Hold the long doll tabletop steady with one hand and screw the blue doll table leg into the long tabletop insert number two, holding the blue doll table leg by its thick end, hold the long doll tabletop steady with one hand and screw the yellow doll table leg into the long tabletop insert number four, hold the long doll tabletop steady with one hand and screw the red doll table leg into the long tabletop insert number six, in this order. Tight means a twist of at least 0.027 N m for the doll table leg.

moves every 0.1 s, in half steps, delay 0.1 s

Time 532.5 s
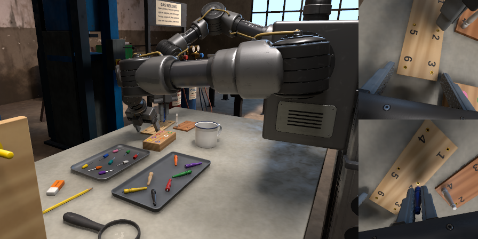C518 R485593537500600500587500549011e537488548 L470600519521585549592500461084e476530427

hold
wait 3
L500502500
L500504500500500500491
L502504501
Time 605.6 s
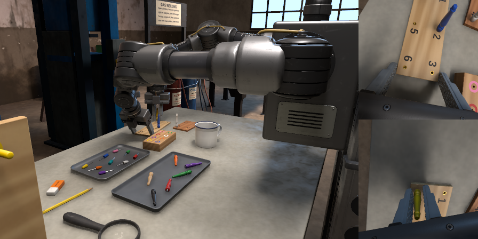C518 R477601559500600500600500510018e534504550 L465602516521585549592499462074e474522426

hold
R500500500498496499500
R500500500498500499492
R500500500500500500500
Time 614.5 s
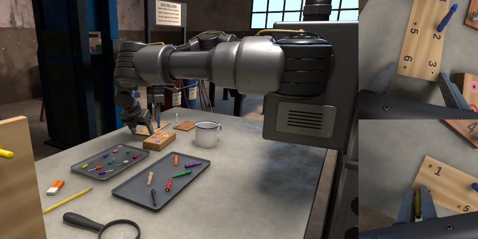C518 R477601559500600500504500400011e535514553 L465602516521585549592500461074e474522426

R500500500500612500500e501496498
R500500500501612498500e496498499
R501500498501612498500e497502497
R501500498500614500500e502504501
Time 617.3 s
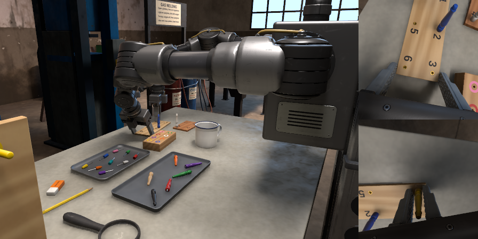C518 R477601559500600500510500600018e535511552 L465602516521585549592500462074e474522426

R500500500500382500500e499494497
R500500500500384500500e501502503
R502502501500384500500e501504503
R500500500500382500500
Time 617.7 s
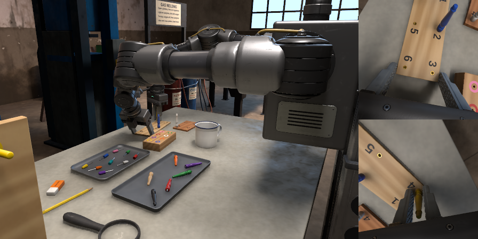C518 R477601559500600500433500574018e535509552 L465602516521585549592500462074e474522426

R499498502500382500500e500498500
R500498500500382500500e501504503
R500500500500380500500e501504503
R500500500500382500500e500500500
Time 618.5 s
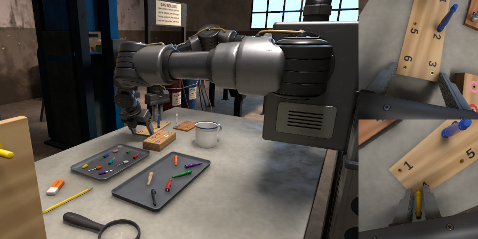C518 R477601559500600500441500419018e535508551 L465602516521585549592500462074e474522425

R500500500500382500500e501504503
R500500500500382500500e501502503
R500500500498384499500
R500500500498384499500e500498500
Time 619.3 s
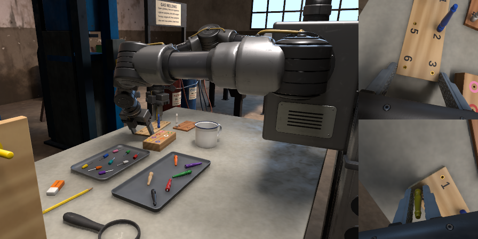C518 R477601559500600500580500441018e535509552 L465602516521585549592500462074e474522425

R500498500500428500500
R501498498500472500500
hold
R500500500500500500492
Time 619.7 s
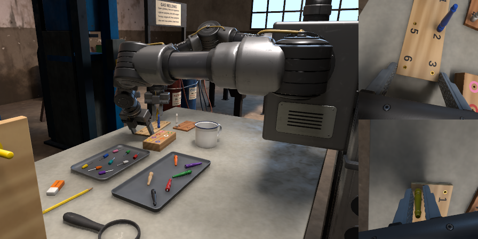C518 R477600559500600500599500489018e534506551 L465602516521585549592500462074e474523425

hold
hold
hold
R500500500500500500497
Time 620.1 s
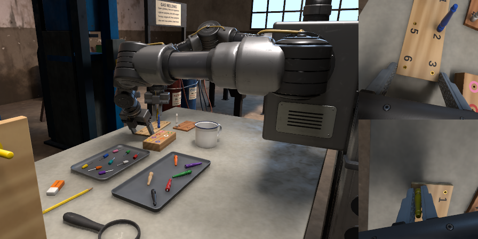C518 R477600559500600500599500490011e534506551 L465602516521585549592500461074e474522425

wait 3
R500500500500548500500
R500500500500594500500
R500500500500614500500
R500500500500616500500
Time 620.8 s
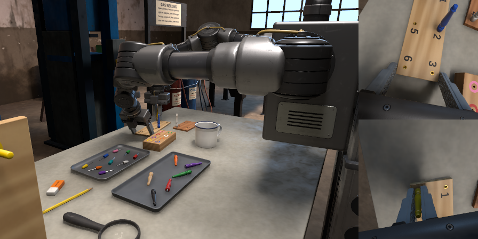C518 R477600559500600500591500459011e535508551 L465602516521585549592500461074e474522425

R500500500500618500500
R500500500500618500500
R502500501500616500500e503516505
R502500501500616500500e503504505
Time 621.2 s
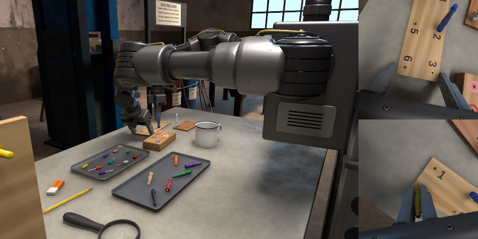C518 R477600559500600500531500405011e535513552 L465602516521585549592500461074e474522425

R502500501500618500500e502498501
R500500500500618500500e501498498
R500500500500618500500e501500496
R500500500501618498500e496500499
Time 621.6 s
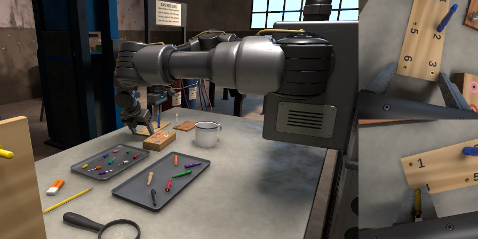C518 R477601559500600500451500413011e535513553 L465602516521585549592500461074e474522426

R501500498501618498500e497498497
R500500500500618500500e501500503
R501500498500616500500e501502503
R500500500500618500500e500500500
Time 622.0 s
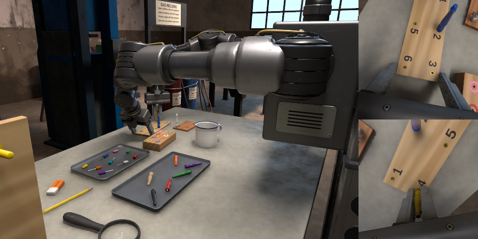C518 R477601559500600500402500478011e535513553 L465602516521585549592500461074e474522426

R500500500501618498500e496500499
R500500500501618498500e496500499
R501500498500616500500e501502503
R500500500500618500500e500500500
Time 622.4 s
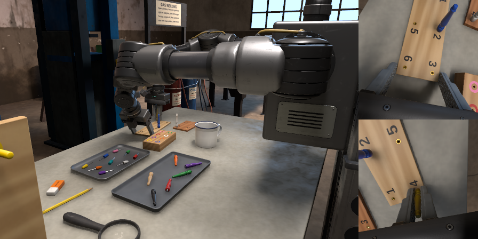C518 R477601559500600500418500558011e535513552 L465602516521585549592500461074e474523426

R500500500500616500500e499500502
R500500500500618500500e500500500
R501500498500618500500e501500498
R500500500500620500500e500504500
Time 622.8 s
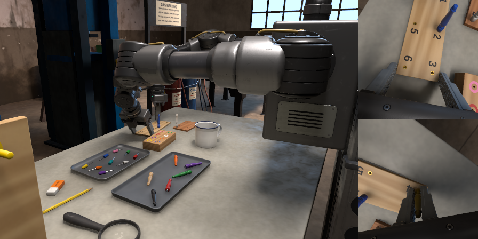C518 R477601559500600500487500599011e535514553 L465602516521585549592500462074e474522426

R500500500500616500500e500504500
R500500500500610500507e499502502
R500500500500572500500
hold
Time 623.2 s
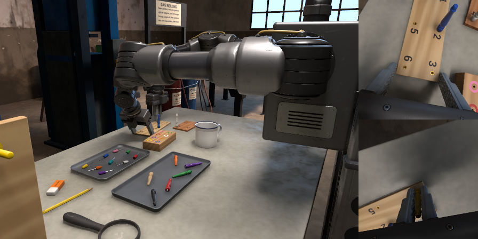C518 R477601559500600500564500577015e535514553 L465602516521585549592500462074e474523425

hold
R500500500500492500500
R500500500500454500500
R500500500498412499500
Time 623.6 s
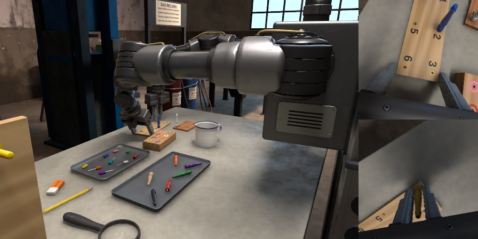C518 R477601559500600500572500569018e535514553 L465602516521585549592500462074e474522425

R500498500500388500500
R501500498500382500500e501472498
R502500501500382500500
R500500500500382500500e501484498
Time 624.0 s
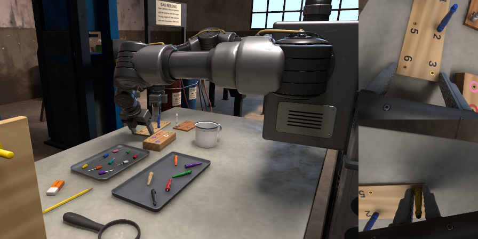C518 R477601559500600500510500600018e535511552 L465602516521585549592500462074e474522426

R500498500500382500500e500500500
R500500500500382500500
R500500500500384500500e501502503
R500500500500384500500
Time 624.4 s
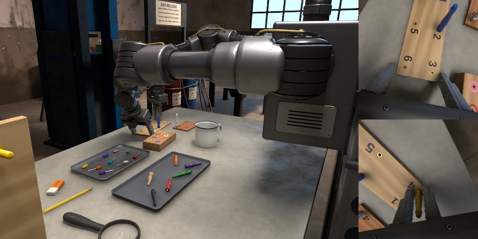C518 R477601559500600500432500574018e535509552 L465602516521585549592500462074e474522426

R502500501500384500500e500504500
R500498500500382500500e501502503
R500500500500382500500
R500500500500382500500e500500500
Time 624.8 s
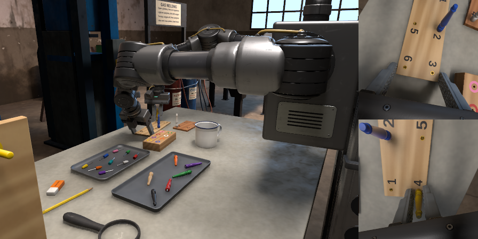C518 R477601559500600500400500500018e535509552 L465602516521585549592500462074e474522426

R500498500500382500500e501504503
R500500500500384500500e501504503
R499500502500384500500e500498500
R500500500500382500500e500498500
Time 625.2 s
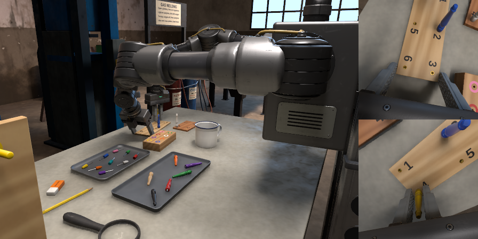C518 R477601559500600500433500426018e535509552 L465602516521585549592500462074e474523425

R501498498500382500500e500500500
R500498500500382500500e501502503
R500500500500382500500
R500500500498384499500e500500500
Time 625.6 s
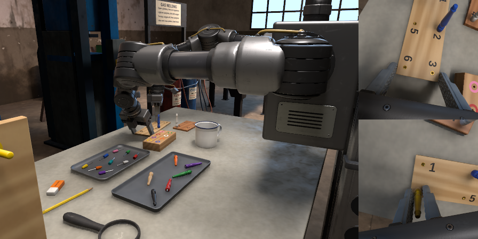C518 R477600559500600500511500401018e535509552 L465602516521585549592500462074e474522425

R501500498500382500500e500502500
R500500500500382500500e501502503
R500500500500382500500
R500500500500392500500
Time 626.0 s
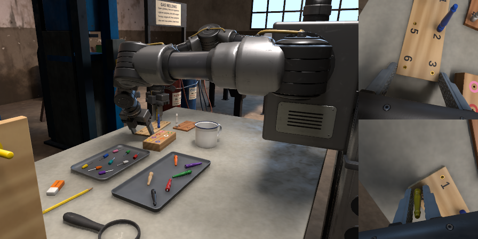C518 R477601559500600500586500450018e535508551 L465602516521585549592500461074e474522425

R501500498500430500500
R500498500500472500500
hold
R500500500500500500492
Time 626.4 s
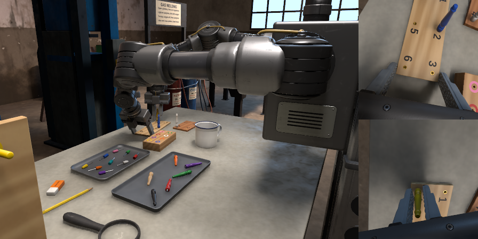C518 R477601559500600500599500489018e534506551 L465602516521585549592500462074e474522425

hold
hold
hold
R500500500500500500497
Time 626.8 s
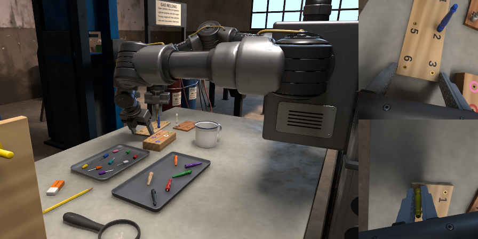C518 R477601559500600500599500489011e534506551 L465602516521585549592500461074e474522425

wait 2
R500500500500546500500
R500500500500594500500
R500500500500616500500
R500500500500616500500
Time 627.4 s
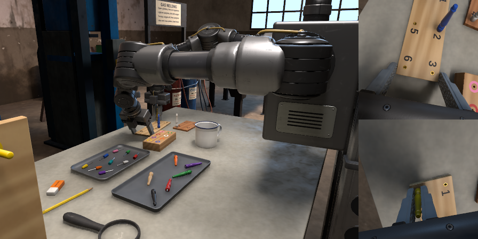C518 R477601559500600500587500450011e535508551 L465602516521585549592500462074e474522425

R500500500500618500500
R500500500500616500500
R502500501500618500500e502516507
R502500501500616500500e502504501
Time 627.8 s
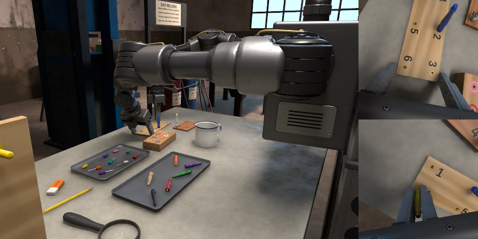C518 R477601559500600500511500401011e535514552 L465602516521585549592500461074e474522426

R500500500500618500500e500496500
R500500500500618500500
R501500498500616500500e502502501
R500500500500616500500e501496498
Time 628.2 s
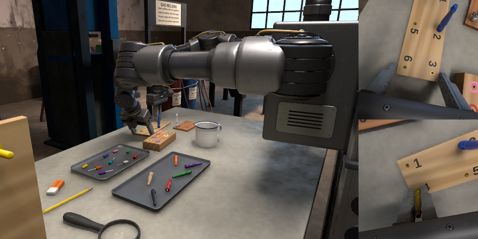C518 R477601559500600500441500419011e535514553 L465602516521585549592500461074e474523426

R500500500500618500500e501496498
R500500500500616500500e500500500
R501500498500618500500e500498500
R500500500501618498500e496498499
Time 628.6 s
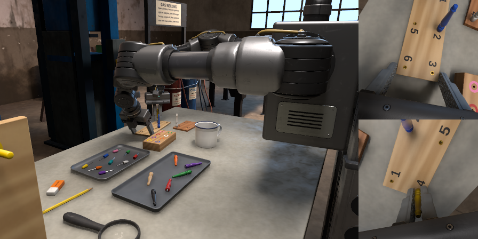C518 R477601559500600500401500488011e535514553 L465602516521585549592500461074e474522425

R502500501501618498500e498500499
R500500500500618500500e501504503
R500500500500620500500e501498503
R500500500500618500507e500502500
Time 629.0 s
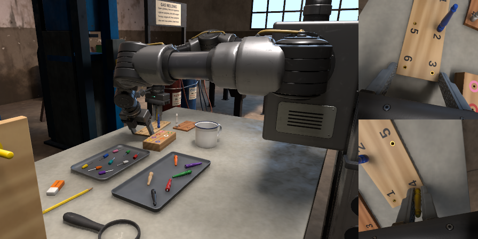C518 R477601559500600500432500573012e535513553 L465602516521585549592499461074e474522426

R501500498500620500500e500500500
R500500500500616500500e500502500
R500500500500618500500e501500498
R502500501500618500500e502502501
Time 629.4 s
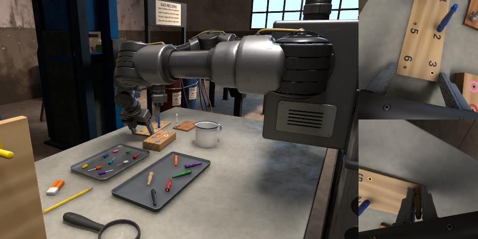C518 R477601559500600500498500600012e535513553 L465602516521585549592500461074e474522426

R500500500500618500500
R500500500500610500500e500510500
R498500499500570500500
R500500500500528500500
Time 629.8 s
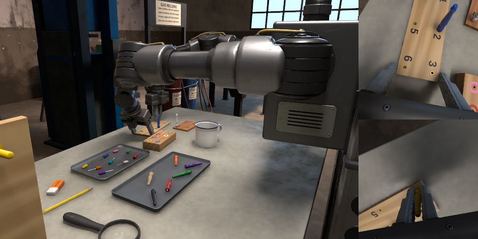C518 R477601559500600500570500572012e535515553 L465602516521585549592500462074e474522425

hold
hold
hold
R499500502500500500510 L501500498500500500513
R499500502500500500509
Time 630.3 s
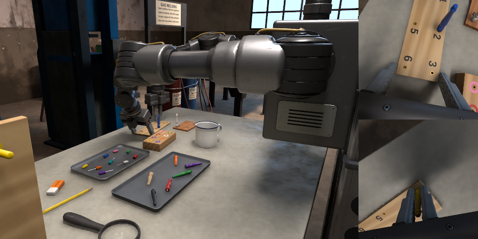C518 R477601559500600500574500568011e535515553 L465602516520585549592500462074e474522425

hold
hold
hold
hold
R501490498 L500492500
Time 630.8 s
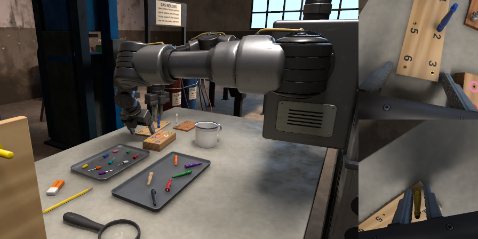C518 R477601559500600500574500568020e535515552 L465602516521585549592500462087e474522425

R501474498 L500480500
R500446500e506454502 L500458500
R500416500e509428499 L500434500
R500394500e511416493 L502418501
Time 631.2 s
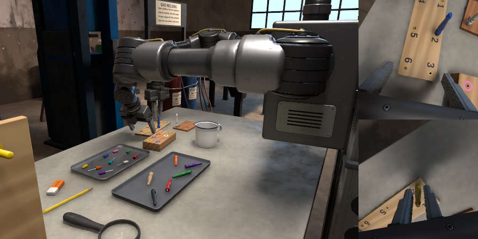C518 R477594559500600500574500568020e535511553 L465596516521585549592500462087e474520425

R501388498e505416483 L500410500
R503404499e504430480 L502410501
R500432500 L500412500
R500462500 L500428500
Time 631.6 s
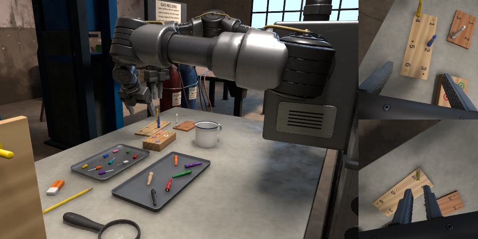C518 R477573559500600500573500568020e537495550 L465578516520585549592500462087e473509423

R499484502 L500448500
L500472500
L500486500
hold
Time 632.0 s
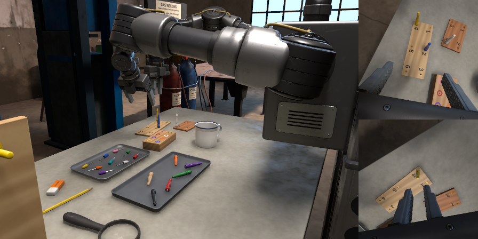C518 R477570559500600500574500568020e537492549 L465569516520585549592500462087e474501422

R501500498
hold
hold
B497500507
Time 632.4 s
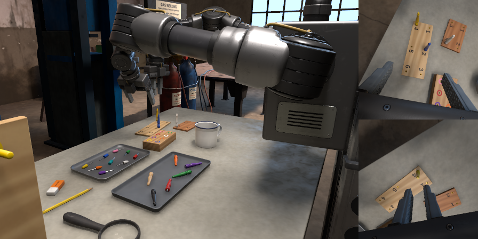C518 R477570559500600500574500568020e537492549 L465568516521585549592500462087e474501422

B491500519
B484500534
R500496494 L500496492 B477499547
R500494492 B472499558
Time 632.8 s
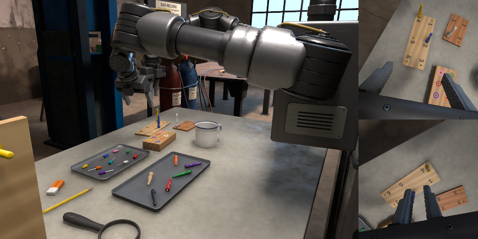C518 R472570549500600500569500573020e534492544 L464569505517585550595499468087e478501415

B468498566
R501498498 L501498498 B465498571
B463498576
B463498576
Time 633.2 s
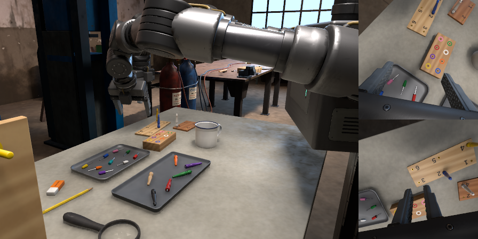C518 R464570516501600500553500585020e526492525 L464569472507585553599499487087e495501387

B464498575
R500500500 B466498572
B470498563
R499500502 B475499552
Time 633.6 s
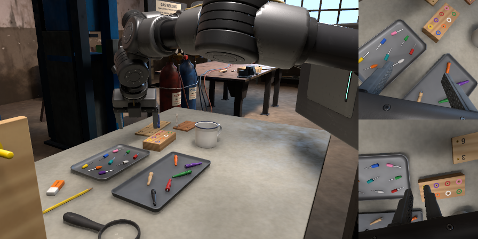C518 R463569480500600500534500594020e521492502 L473568437496585553600500509087e520501361

L499502504 B481499540
R498502506 B487499526
R498502506 L498502506 B494500513
R498502506 L498502506
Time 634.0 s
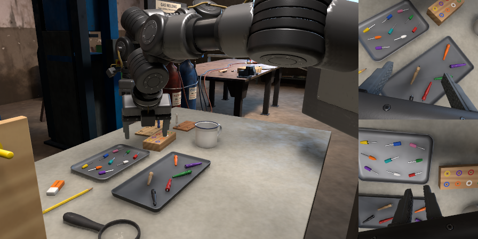C518 R465569463500600500524500597020e521492488 L480568421490585552598500519087e538501348

hold
hold
hold
hold
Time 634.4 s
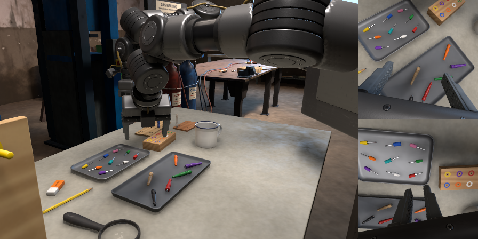C518 R465570464500600500524500597020e520492489 L479569422490585552598500519087e538501349

hold
hold
R505502489500490500500 L509494492501496498460
R514502475500476500500e505482497 L522488484504490495460
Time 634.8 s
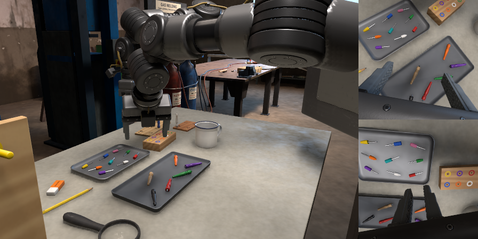C518 R465570463500600500521500598020e520492489 L480568421490585552598499520083e538501347

R528500452500458500500e507476492 L542476467507482490460
R538502432500440500500e507476483 L559468453511476485460
R546504412500422500500 L573458439513470479471
R551506403500412500500 L583454434514466475500
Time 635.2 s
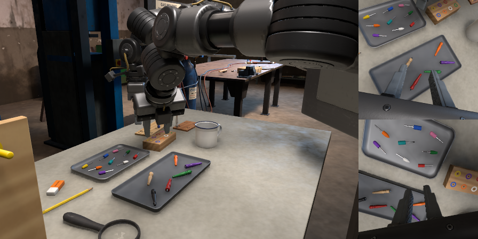C518 R472571451500600500482500598020e522487485 L490562413489582556593488535026e542501329

R555506398498406499500 L588452431515464471500
R557506398498404499500 L591452430515464471500e555502385
R557506398500406500500 L591450430515466471500
R557510398500408500500 L590448432516466469500
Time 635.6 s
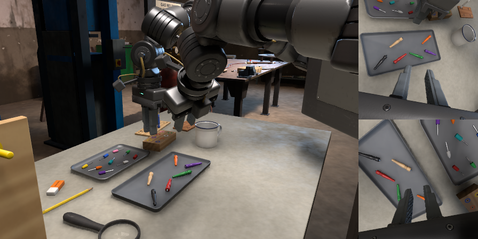C518 R482572432500600500430500571020e523485478 L506554400488578561579470553026e550502311

R550516407500416500500 L591452430516466469500
R541528421498426499500 L588454431514468469500
R530548442498446499500 L580458439513472471500
R520564464500464500500 L568462450512476474500
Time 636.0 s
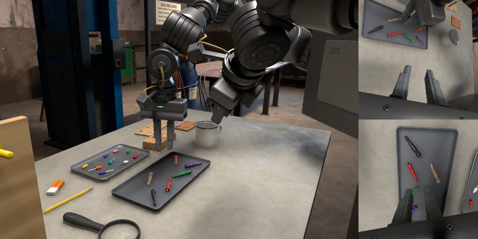C518 R492576414500600500402500522020e526484465 L525544386488574567557450565026e565503291

R509576484500482500500 L549472463508482480500
R502572494 L531482476506490487500
R500556500e491532495 L516492490502496492500
R499536502
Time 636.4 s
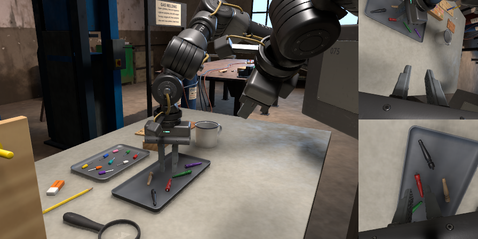C518 R494591411500600500401500510020e524493460 L534539380488571570543440568026e576504281

R502518501
hold
hold
hold
R497502495
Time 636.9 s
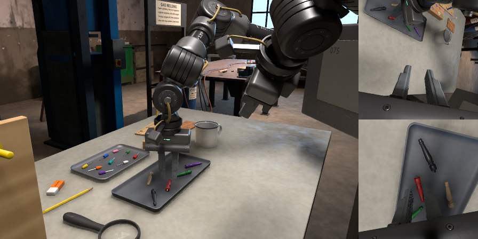C518 R494594411500600500401500510020e523496459 L534538380489571570542440568026e576503281

R498506487
R498514479
R497520476
R497526482e499532483
